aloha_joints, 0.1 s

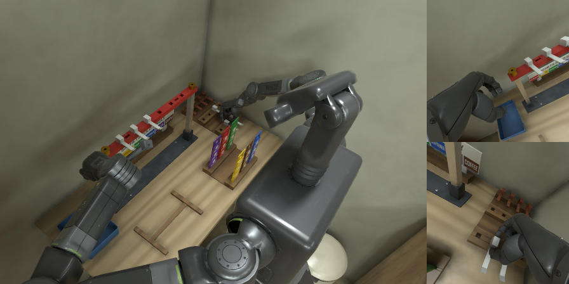R joints 58 66 -99 59 134 -25 -34, 450 -525 46, -10 19 -98, 99 0 -10, 19, tips 15 24 124, 15 70 126, 6 44 74, -10 40 66, -21 39 59. L joints 83 54 -86 127 44 -71 83, 459 146 323, 14 -17 -98, -99 -1 -14, 31, tips 15 -23 125, 24 -70 125, 6 -70 125, -10 -40 66, -22 -39 59. Torso joints 375. Base. Camera -45 472 1127, 32 -59 -74, -80 -59 11
[1.454, 0.943, -1.504, 2.211, 0.760, -1.237, 1.441, 0.32, 0.015, -0.023, 0.125, 0.024, -0.070, 0.125, 0.006, -0.070, 0.125, -0.010, -0.040, 0.066, -0.022, -0.039, 0.059, 1.011, 1.158, -1.720, 1.027, 2.338, -0.435, -0.591, 0.19, 0.015, 0.024, 0.124, 0.015, 0.070, 0.126, 0.006, 0.044, 0.074, -0.010, 0.040, 0.066, -0.021, 0.039, 0.059, 0.375, 0.000, 0.000, 0.000]

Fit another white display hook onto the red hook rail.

[1.453, 0.943, -1.504, 2.211, 0.760, -1.237, 1.441, 0.32, 0.015, -0.024, 0.125, 0.024, -0.070, 0.125, 0.006, -0.070, 0.125, -0.010, -0.040, 0.066, -0.021, -0.039, 0.059, 1.012, 1.158, -1.721, 1.027, 2.338, -0.435, -0.591, 0.11, 0.015, 0.029, 0.124, 0.015, 0.064, 0.125, 0.006, 0.044, 0.074, -0.010, 0.040, 0.066, -0.021, 0.039, 0.059, 0.375, 0.000, 0.000, 0.000]
